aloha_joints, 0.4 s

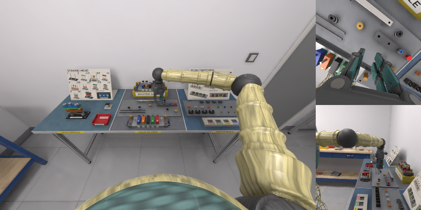R joints 95 38 82 96 -87 -84 50, 791 -132 119, 0 0 -100, 13 -99 0, 30. Torso joints 674. Head -10 42. Camera 133 -15 671, 73 -13 -67, -17 -99 0
[1.656, 0.663, 1.425, 1.669, -1.514, -1.473, 0.864, 0.27, 0.674, -0.169, 0.733]

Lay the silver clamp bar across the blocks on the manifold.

[1.622, 0.538, 1.447, 1.435, -1.518, -1.478, 0.038, 0.27, 0.675, -0.169, 0.733]
